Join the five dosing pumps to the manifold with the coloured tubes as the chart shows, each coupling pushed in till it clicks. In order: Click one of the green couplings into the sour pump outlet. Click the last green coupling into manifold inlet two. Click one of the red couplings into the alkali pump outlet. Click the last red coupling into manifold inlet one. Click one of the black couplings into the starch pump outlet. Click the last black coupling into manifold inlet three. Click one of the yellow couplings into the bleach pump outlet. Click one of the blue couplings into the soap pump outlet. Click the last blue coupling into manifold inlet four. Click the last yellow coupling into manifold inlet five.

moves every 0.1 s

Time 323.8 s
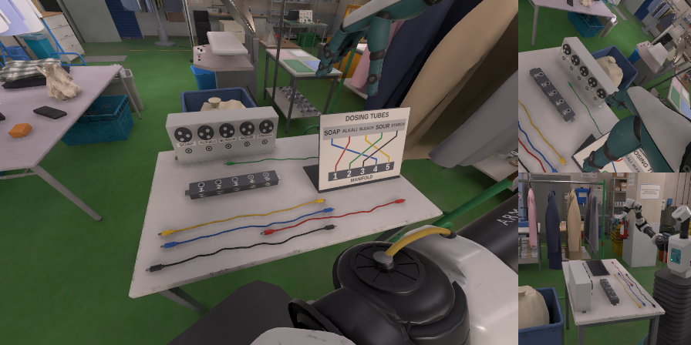C546 R547527342500600500442500582096t515488623i521606624m504606625r487607622l472604602e612529285 E464542

R498497500
Rm500498500
Ri498500500m500481499r500489501l500498501
Ri496500500m500456485r500458494l502476507
Ri495500500m502445462r502437467l506446496
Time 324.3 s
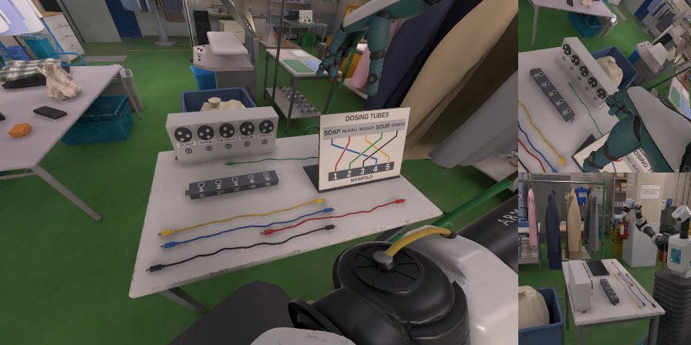C546 R547527342500600500442500582086t515488623i518605624m504572617r487577620l473589608e612529285 E464542

Rm502459456r503449447l507439468
Ri498500500m502482469r502477457l505461455
Rl501489465
Rm500499494r500500496l500500486
Rm500500495r500500498l501500496
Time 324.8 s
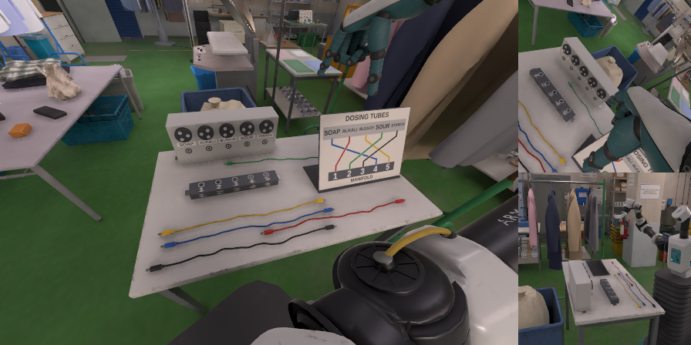C546 R547527342500600500442500582072t515488623i515605624m506543577r490539570l478538563e612529285 E464542

Rr500500498l501500498 B499499504
Rm500500499r500500498l501500498 B496497513
Rr500500498 B493495526
Rr500500498l500500499 B490492538
R499498499 B487489549
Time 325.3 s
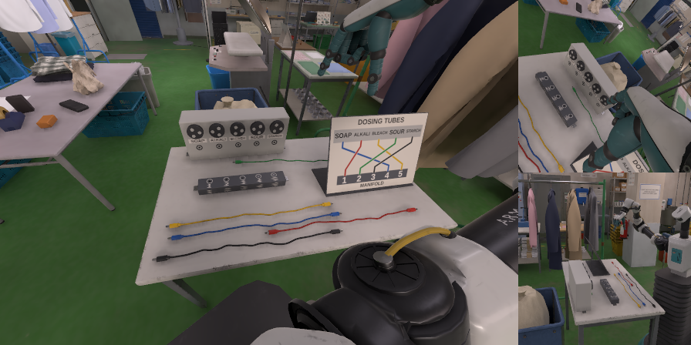C546 R548527342500600500442500582072t515488623i515605624m506543575r490539567l479538561e613529284 E464542

Rr500501499l500501499 B484487559
Rr500501499 B482485566
B481483571
B481483575
B481483576
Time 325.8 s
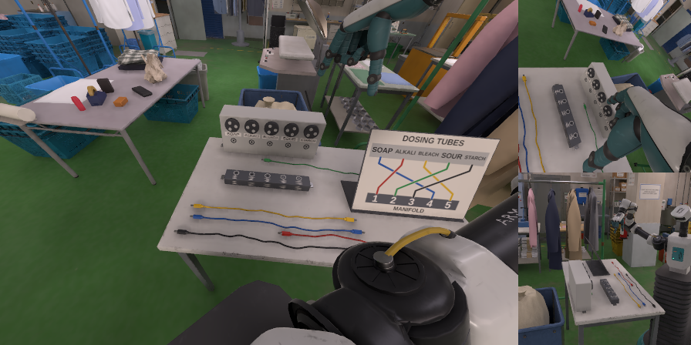C546 R547527342500600500442500582072t515488623i515605624m506543575r490540566l479539560e612530283 E464542

B481484572
B482485567
B484486561
B486488552
B489491542
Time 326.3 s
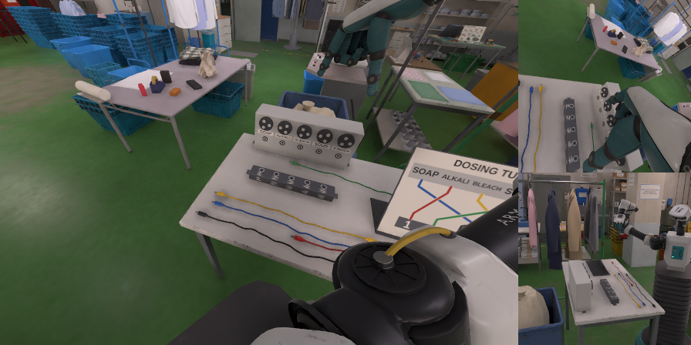C546 R547527342500600500442500582072t515488623i515605624m506543575r490540566l479539560e612529284 E464542

B492494531
B495496518
hold
hold
hold
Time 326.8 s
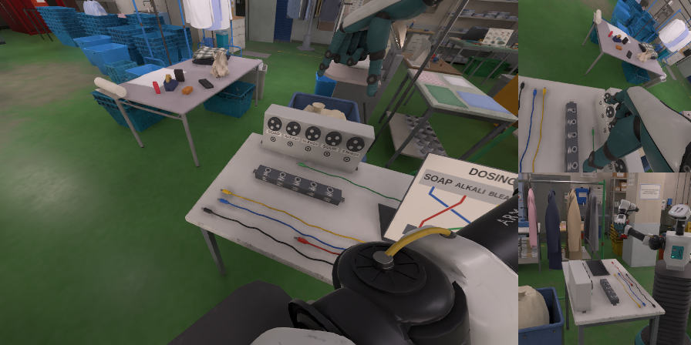C546 R547527342500600500442500582072t515488623i515605624m506543575r490540566l479539560e612529285 E464542

hold
hold
hold
hold
hold
Re499509510
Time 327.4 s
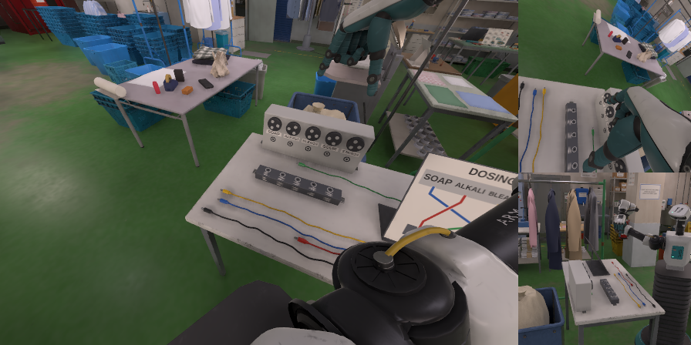C546 R547527342500600500442500582072t515488623i515605624m506543575r490540566l479539560e612529285 E464542

Re498512515
Re497513516
Re496513517
Re495515519
Re493516521
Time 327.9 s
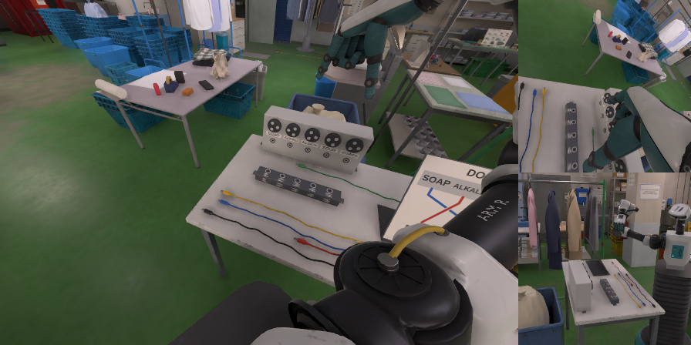C546 R547529343500600500442500582072t515488623i515605624m506543575r490540566l479539560e610537293 E464542

Re490518524
Re490515520
hold
hold
hold
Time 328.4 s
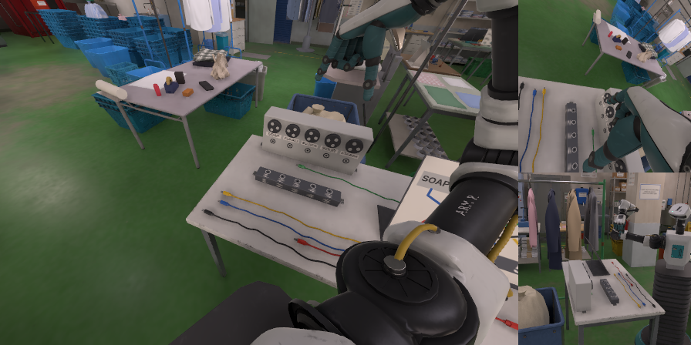C546 R547530343500600500442500582072t515488623i515606624m506543575r490540566l479539560e607543300 E464542

R498496499
R498491499e504489492
R498484499e509474483
R499475498e512460475
R498470498e512447466
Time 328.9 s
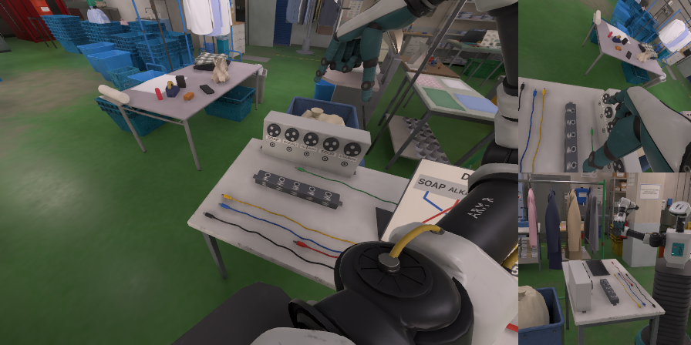C545 R546530344500600500442500582072t515488623i515606624m506543575r490540566l479539560e609537294 E464542

R497466499e509436460
R497470500e504455479
R497473501e501472494
R496477502e501482503
R497477502e501481503
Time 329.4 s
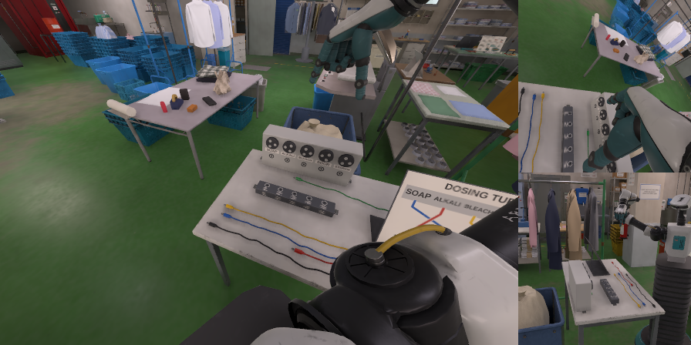C544 R544529347500600500442500582072t515488623i515606624m506543575r490540566l479539560e609525286 E464542

R497476501e501479502
R497475500e501477500
R497477500e501481503
R497482501e501494513
R496489502e500511524
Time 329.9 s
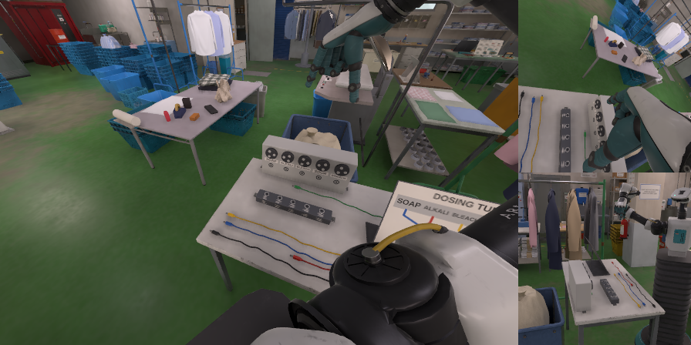C543 R542530350500600500442500582072t515488623i515606624m506543575r490540566l479539560e608526288 E464542

hold
hold
hold
hold
hold
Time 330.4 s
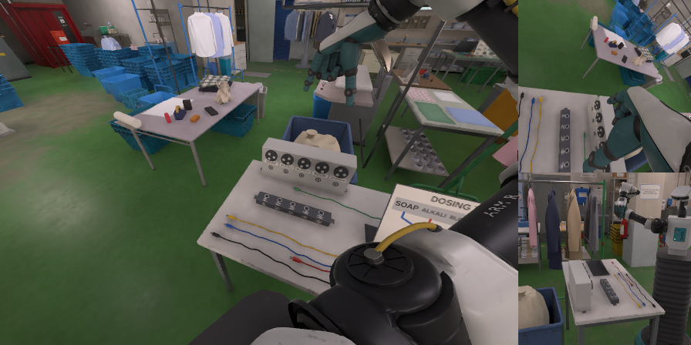C543 R541532350500600500442500582072t515488623i515606624m506543575r490540566l479539560e608531292 E464542

hold
R498497502
R498498504501500500500
R497499506502501499500
R496499509503501499500
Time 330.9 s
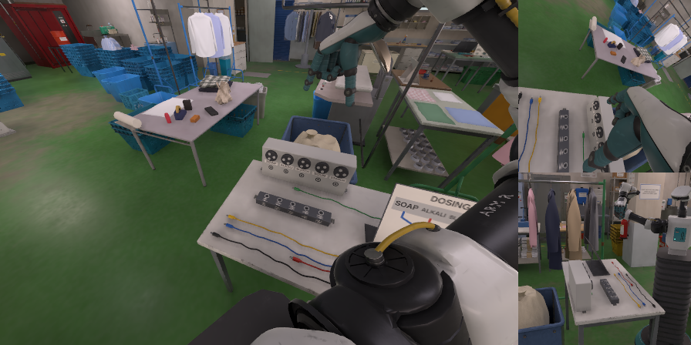C543 R541532351500600501442499582072t515488623i515606624m506543575r490540566l479539560e608532293 E464542

R496499511503501499500
R496500513504502499500
R496501516505502499500
R494501518506502500500
R494501520507503500500
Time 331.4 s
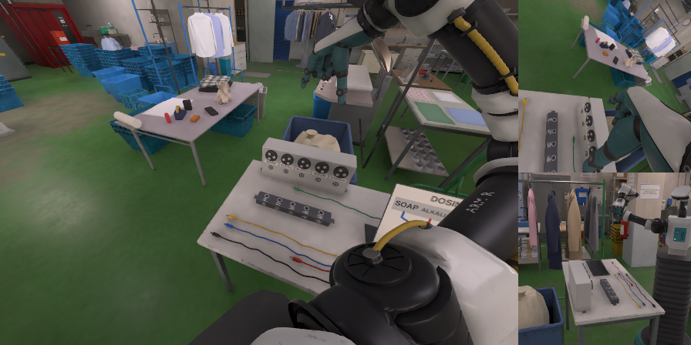C543 R541534359501600509445493583072t515488623i515606624m506543575r490540566l479539560e606537299 E464542

R493501520508504500500
R491501521508504500500
R490501522509505501500e486524523
R491500521509506501500e482531527
R489500521509506502500e479533527
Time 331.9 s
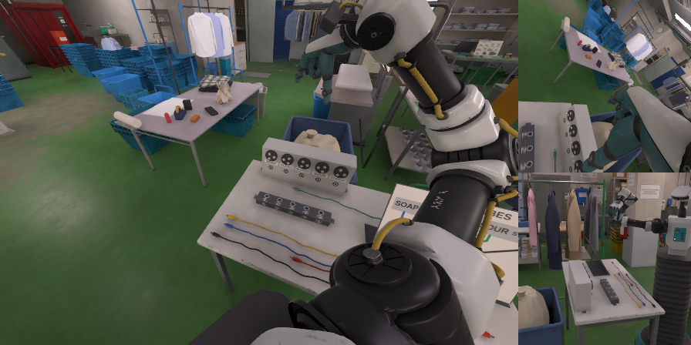C543 R538535371501597524452479586072t515488623i515606624m506543575r490540566l479539560e599550312 E464542

R488500521510506503500e479528522
R487500520510507504500e477530521
R488500518510508505500e475530520
R488499516510509506500e473529518
R488500514509510506500e472531516
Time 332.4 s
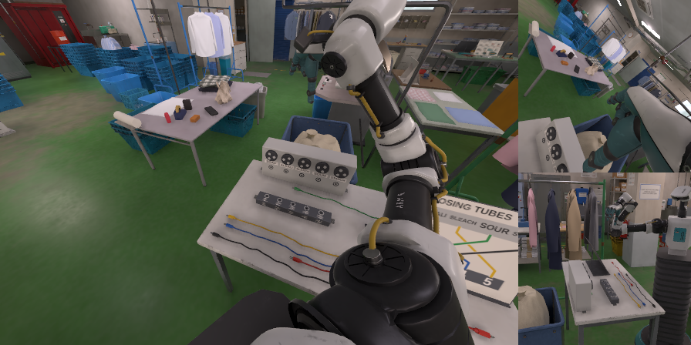C543 R533536382498591541467461586072t515488623i515606624m506543575r490540566l479539560e587566323 E464542

R488500511509510507500e470530514
R488500508509511508500e469531511
R490502506508512509500e468531510
R492502504507512510500e467528506
R493506502506513511500e468528503
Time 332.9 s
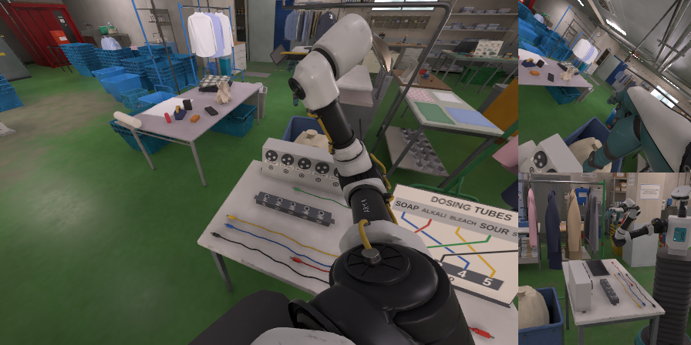C543 R528538387493583555492445583072t515488623i515606624m506543575r490540566l479539560e569582329 E464542

R495511500504515511500e468529501
R497514497503516512500e469528497
R498516495502516512500
R498519493501516513500
R497527493498516514500
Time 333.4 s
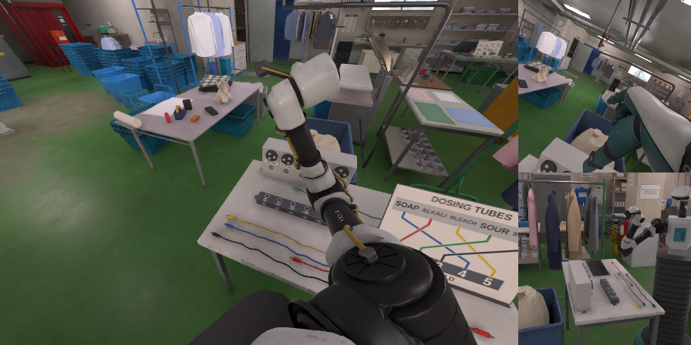C543 R527546386490579561528443577072t515488623i515606624m506543575r490540566l479539560e550597328 E464542

R491547497492517517500
R486566503486516518500
R485575504484514517500
R487574501484514515500
R491570496485514513500
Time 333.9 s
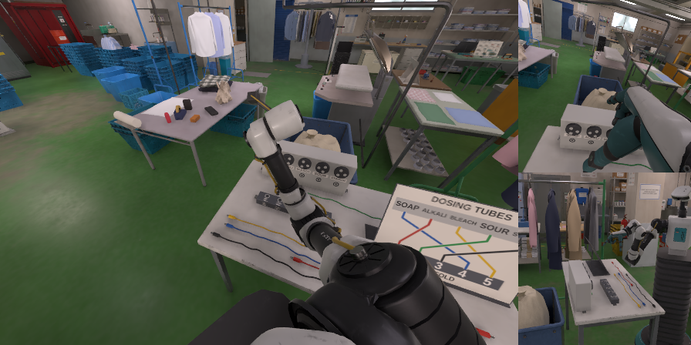C543 R521580386480586547562474574072t515488623i515606624m506543575r490540566l479539560e540615315 E464542

R492566491487514511500
R495560488489514509500
R496553487490513508500
R498547486491512506500
R499541486492511504500
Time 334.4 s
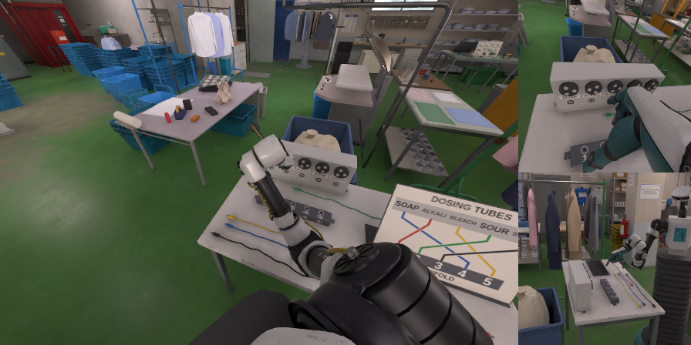C543 R519612381475590535581500558072t515488623i515606624m506543575r490540566l479539560e539626300 E464542

R500535487493510503500
R500528488495508503500
R500521490496506502500
R500514492497504501500
R500507495
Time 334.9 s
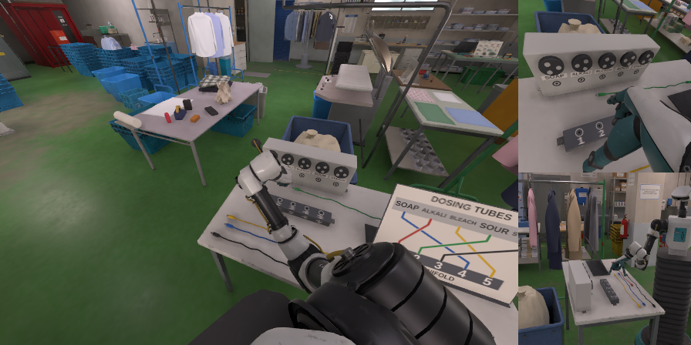C543 R519627375475592530588509546072t515488623i515606624m506543575r490540566l479539560e538630293 E464542

R500502498499501500500
hold
hold
hold
hold
R499498498
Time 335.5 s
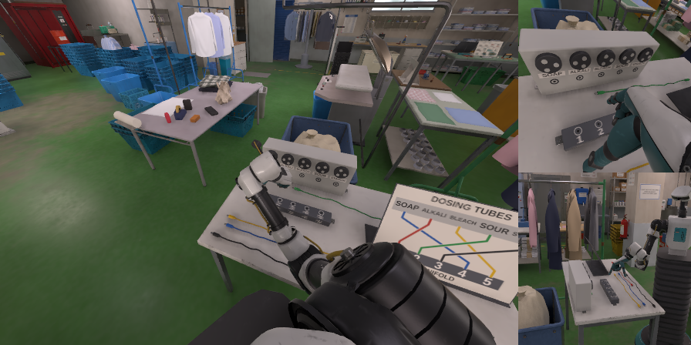C543 R519628375476592529589509545072t515488623i515606624m506543575r490540566l479539560e538630293 E464542

R498497498
R498497498
hold
hold
R506504506501500499500t500503501i500497501
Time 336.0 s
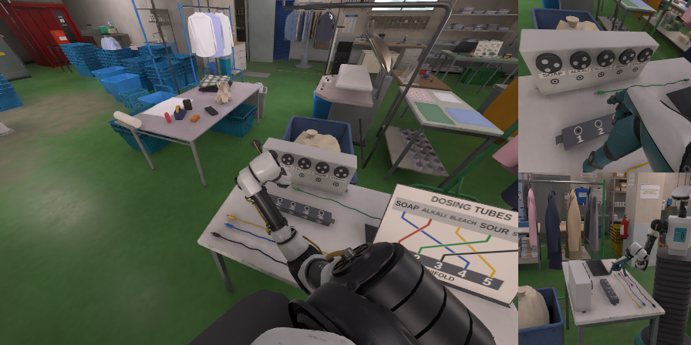C543 R519627375476592529589509546072t515488623i515605624m506543575r490540566l479539560e538630293 E464542

R513511515501500498500t500512501i500489501
R521519524501501497500i500489501
R526524530501501497500t500507501i500494501m500500499
R530528533t500520501i500481501m500500497r500500497l500500498
R532529533500500499500t500501500i500499500m500501500r500500499l500500499
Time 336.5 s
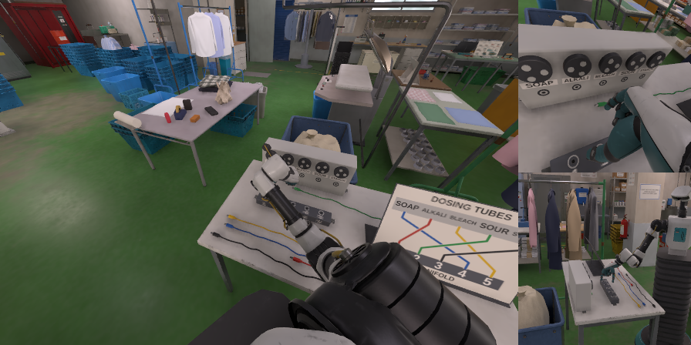C543 R532640390480593530589505545042t515507626i515585627m506543573r490540565l479539559e552626297 E464542

R533529532500500501500m500500501l500500501
R532529529500500502500r500500501l500500501
R528527524501500503500r500500501
R520523517501499503500
R511520509
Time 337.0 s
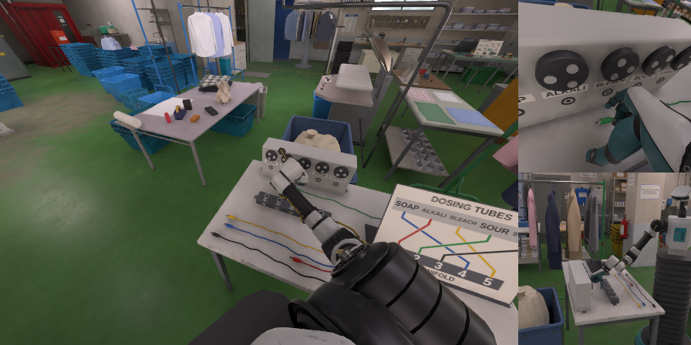C543 R546655403476592530589509546053t515500625i515593625m506543574r490540566l478539560e562620300 E464542

R504517502
R500510499
R499502499
hold
hold
R497502500500501500500
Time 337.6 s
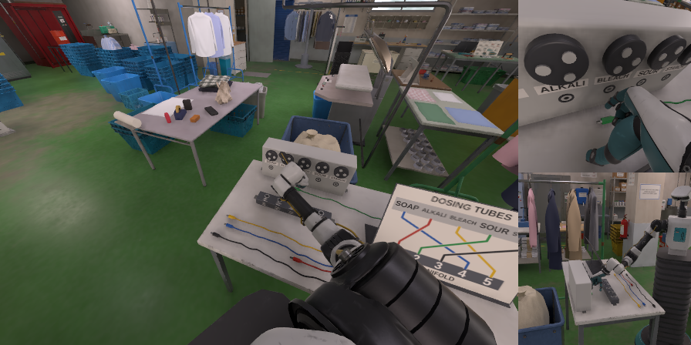C543 R547659403476592530588508546053t515500624i515593625m506543574r490540566l478539560e562621300 E464542

R495505501
R495504501
hold
hold
hold
hold
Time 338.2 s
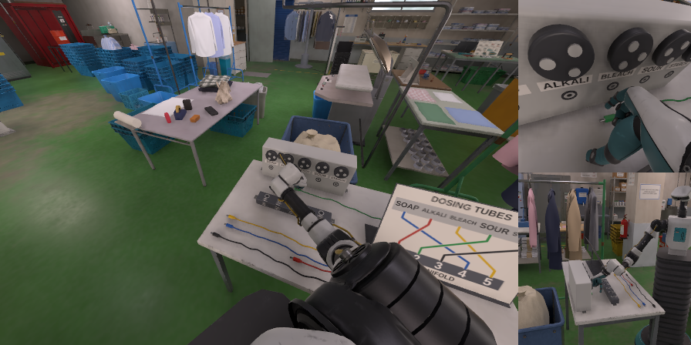C543 R545661404476592530589509545053t515500624i515593625m506543574r490540566l478539560e559622300 E464542

hold
R500500499
R500503499
R500504499
R500504499
R500504499
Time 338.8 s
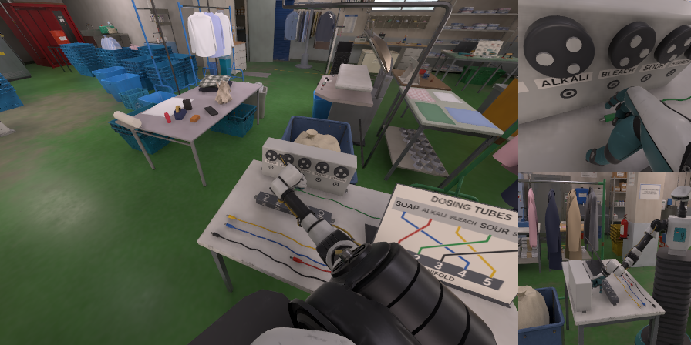C543 R546663404476592530589509545053t515500624i515593625m506543574r490540566l478539560e559622300 E464542

R500504499
R499504499
R499504499
R500504499
R500503499
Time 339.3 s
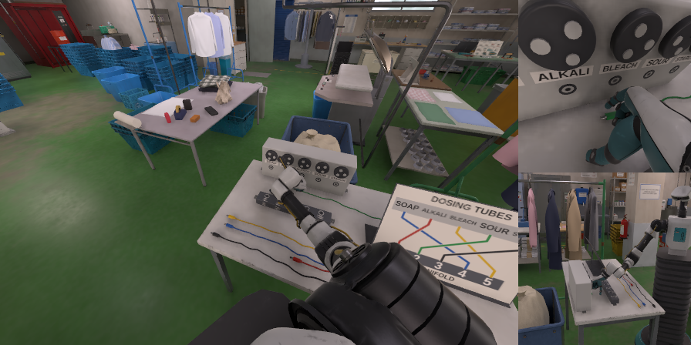C543 R546666404476592530589509545053t515500624i515593625m506543574r490540566l478539560e558623299 E464542

R500504499
R499503499
R500501499
R500499499
hold
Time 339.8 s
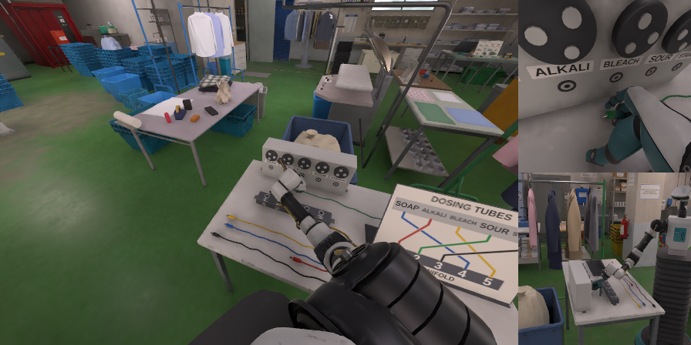C543 R546668404476592530589509545053t515500624i515593625m506543574r490540566l478539560e557623299 E464542

hold
R499498488
R499498476
R500499470
R500497473
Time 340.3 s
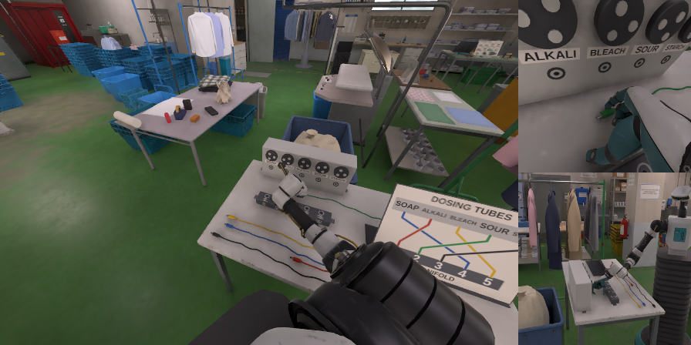C543 R546668396476592530589508545053t515500624i515593625m506543574r490540566l478539560e562625293 E464542

R499487485499499501500
R499477498
R499482503
hold
R499498500
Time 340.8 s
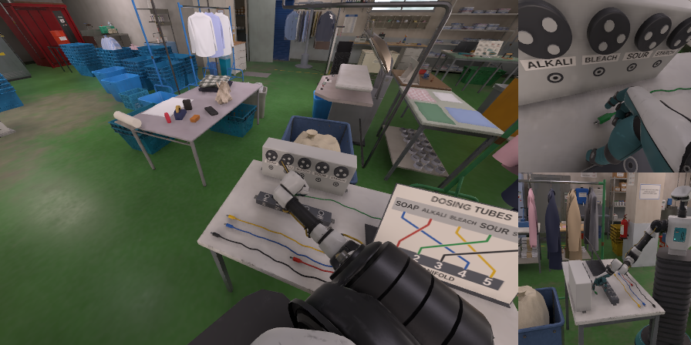C543 R546662393475592529588510546053t515500624i515593625m506543574r490540566l478539560e567623292 E464542

hold
R500498500500499500500t500503500i500495498
R504501501500491500500t500508495i499488486
R507504503501482500500t500511487i500486483
R510505504501477501500t501512483i501490486
R510504503501476501500t501509487i502490494
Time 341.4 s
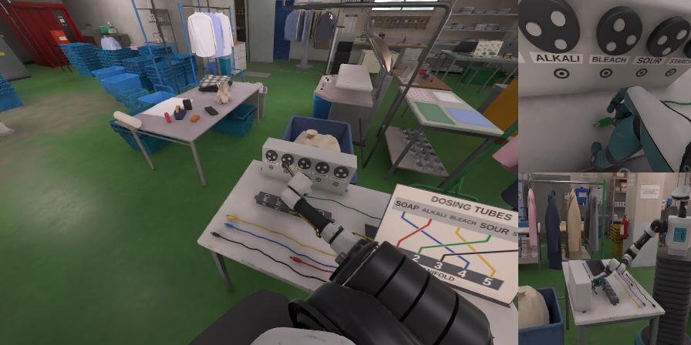C543 R548664394469592523577510564033t516513613i516578609m506543574r490540566l478539560e576619292 E464542

R510503502502476501500t501512493i501490498
R509503501502477502500t501510498i501495500
R510502500503477502500t500504499i500496500
R510502498505477502500i500498500
R511502496506478502500t500499500
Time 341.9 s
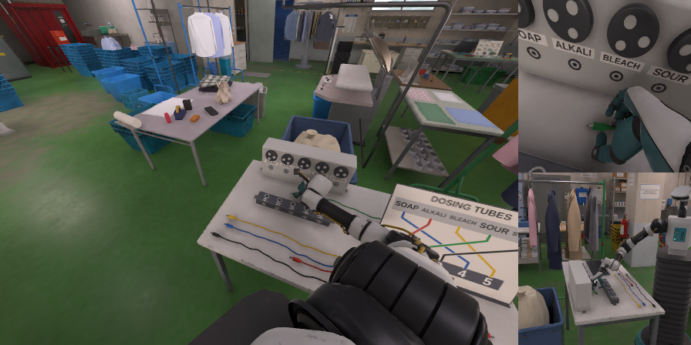C543 R553667394459590512543507590017t517523606i517568608m506543574r490540566l478539560e592606291 E464542

R510501496506479502500t500503500
R506499497504487501500t500501500i500498500
Rt500506498i501493497m500500498r500501498l501500498
Rt500502499i500497499m500501500r500501500l501500500
Rt501501500i500502500m500500501r500500501
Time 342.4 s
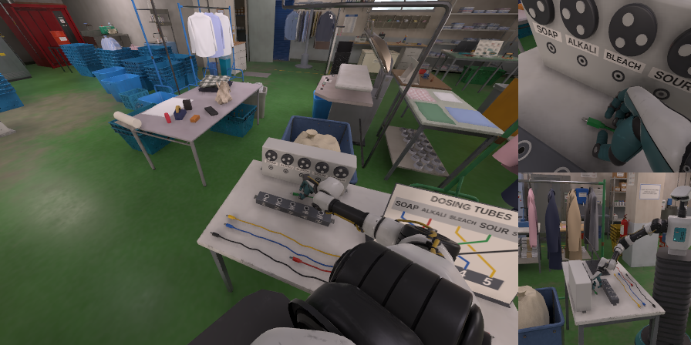C543 R556667393455589509524502597012t517527606i518564606m506543573r490540565l479539559e597600291 E464542

R499499500t500499501i499504502l500500501
R493504504
R488509508
R488512506
R493513502
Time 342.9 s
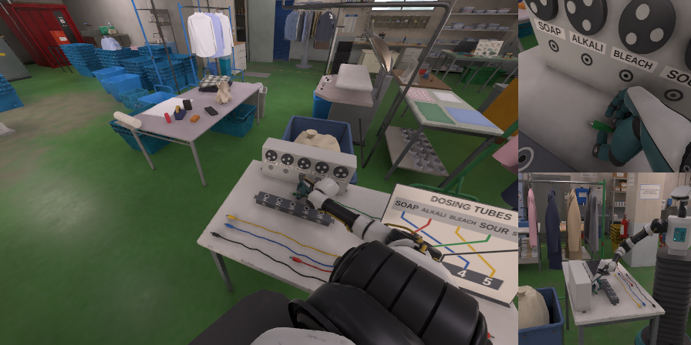C543 R552671396455589509524502597014t517527606i517567608m506543575r490540566l479539560e590607292 E464542

R498510500
R500505500
R499501499
hold
hold
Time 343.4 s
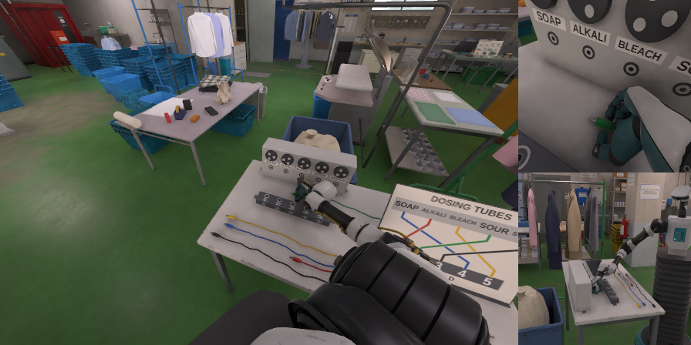C543 R552674396455589509524502597014t517527606i517567608m506543575r490540566l479539560e587610291 E464542

hold
R500499499500499500500
R500500499
hold
R499500499
R499501499
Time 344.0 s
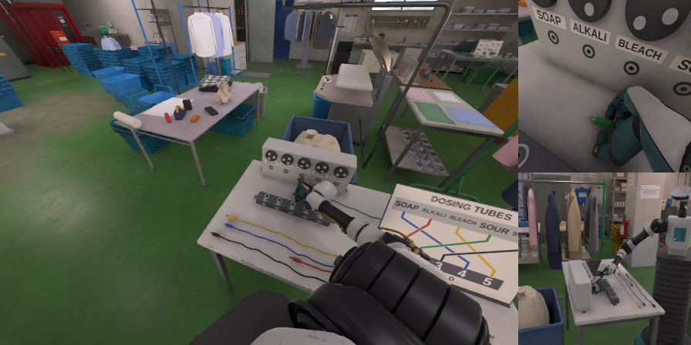C543 R552675396455589509523502597014t517527606i517567608m506543574r490540566l479539560e587610291 E464542

R499502499m500501500
R499498499
hold
hold
hold
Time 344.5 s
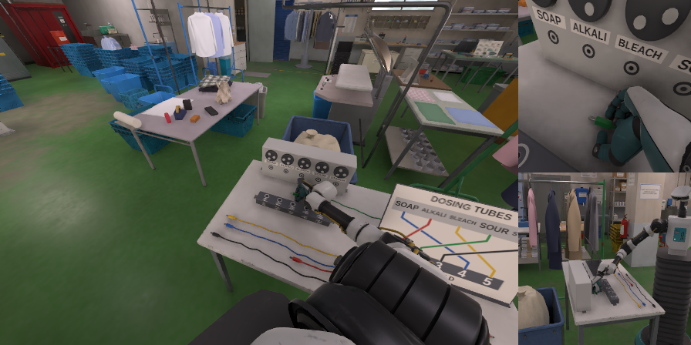C543 R552675396455589509523502597014t517527606i517567608m506544574r490540566l479539560e587610291 E464542

hold
hold
R499500500
R499502500
hold
Rm500499500
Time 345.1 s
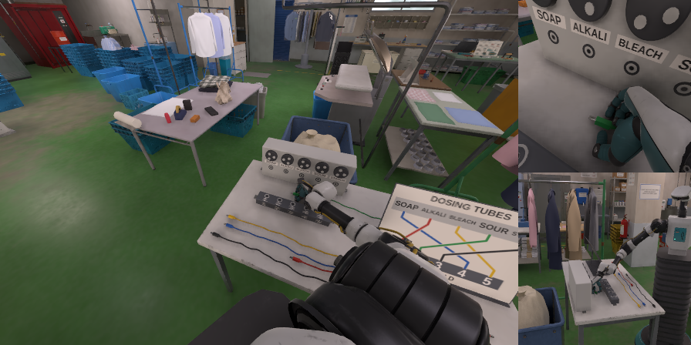C543 R552675396455589509523502597014t517527606i517567607m506544574r490540566l479539560e587610292 E464542

hold
hold
Rt500505500i500496501
hold
Ri500496500
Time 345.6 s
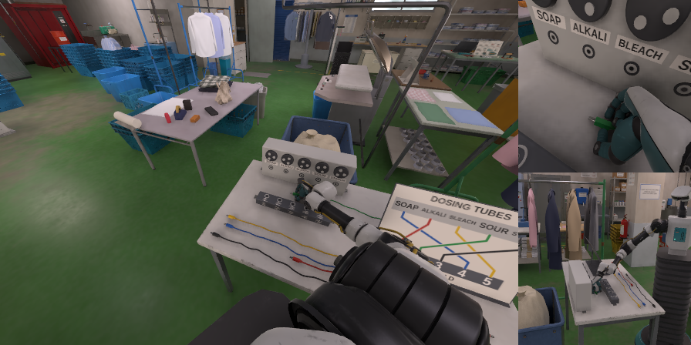C543 R552675396455589509523502597008t517530606i518564608m506543574r490540566l479539560e587610292 E464542

Ri501495500
Rt500502500
Rt500498500i500496500
Rt500497500i500496500
Rt501507497i501493497m500501499r500500498l500500499
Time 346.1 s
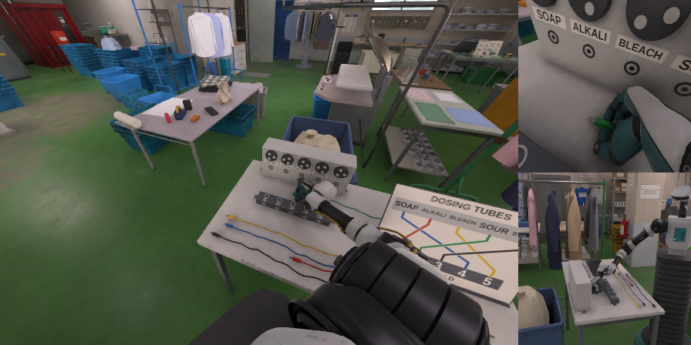C543 R552675396455589509523502597006t517530606i518560607m506543574r490540566l479539560e587610292 E464542

Rt502517492i503486492m500500497r500500497l500500497
Rt503524487i504481487m500500497l501500497
R499498498m500500497r500500497
R499493499t503522488m500500497r500500497l501501497
R498487500t502520489i503483490m500500497
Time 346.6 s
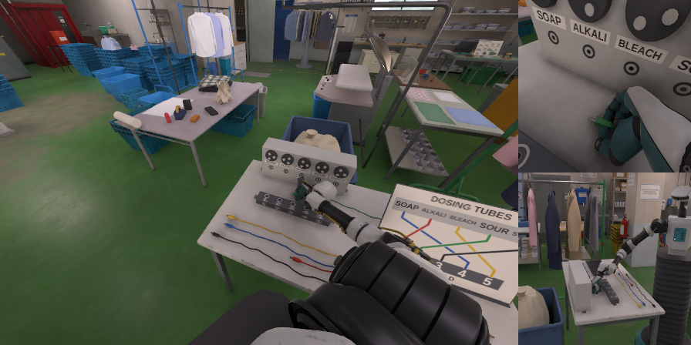C543 R552674396455589509523502597001t518534606i519557606m506543569r490540562l479540555e587610291 E464542

R499481499t502516491i503486492m500500497r500500497l500500498
R499477498t502511494i502489495m500500497r500500497l500500498
R499472499t502509495i502491496m500500497l500500498
R499476500m500500497r500501497l500501498
R499487500l500501498
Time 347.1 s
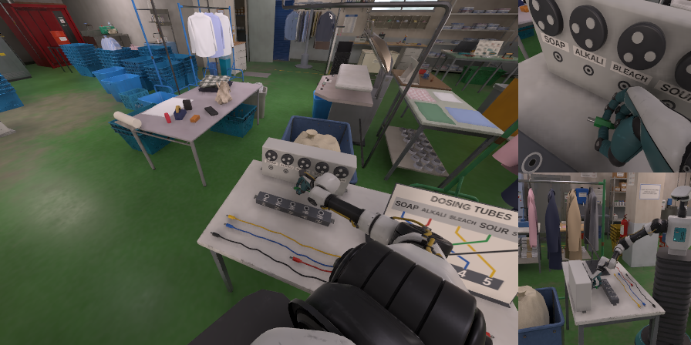C543 R552663396455589509524502597002t517534606i520557607m506543564r490540558l479540552e595601293 E464542

R499496499m500501498
Rr499501499l500501499
Rm500502499
R495492499499501498500r500502499
R489482499497503495500
R481469498495504492500
